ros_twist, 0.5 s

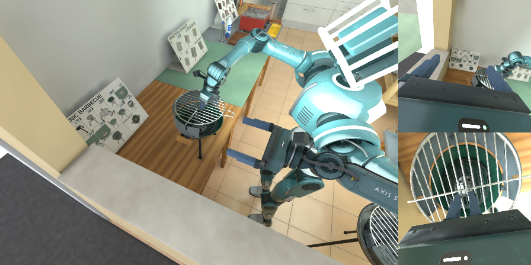R 548 -11 309, 26 -8 -96, -29 -96 0, 19. L 394 320 530, 95 -30 -7, -30 -95 1, 110. Base. Camera 445 649 941, 11 -61 -78, -98 -18 0

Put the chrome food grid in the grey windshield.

right_twist: {linear: {x: 0.001, y: -0.001, z: -0.034}, angular: {x: 0.00, y: -0.01, z: 0.00}}
right_gripper: {position: 0.000}
left_twist: {linear: {x: 0.000, y: 0.000, z: 0.000}, angular: {x: 0.00, y: 0.00, z: 0.00}}
left_gripper: {position: 0.110}
cmd_vel: {linear: {x: 0.000, y: 0.000}, angular: {z: 0.000}}
